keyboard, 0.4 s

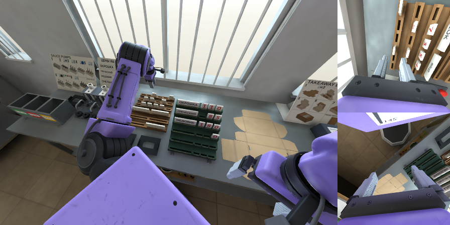R 197 312 24, 0 100 0, -73 0 68, 94. L -121 536 706, 4 98 17, -25 18 -95, 35. Base. Head 43 51. Camera 694, 0 78 63, 100 0 0

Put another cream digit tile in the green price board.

L> a4 f51 w3 q1
